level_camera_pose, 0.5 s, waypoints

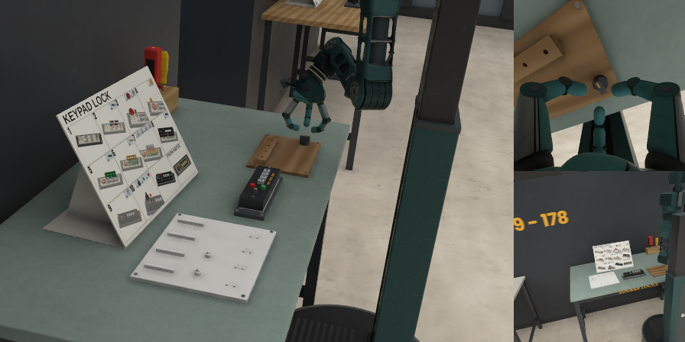R 203 690 1892, 1 100 -1, 93 -1 36, 40, tips 0 -29 137, 25 14 136, -25 14 137. Base. Camera 744, 4 40 91, 100 -9 0
R551673723501600499593499536040t500500500i500500500m500500500 B500500500

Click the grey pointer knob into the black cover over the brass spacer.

R551683723500600500594500534040
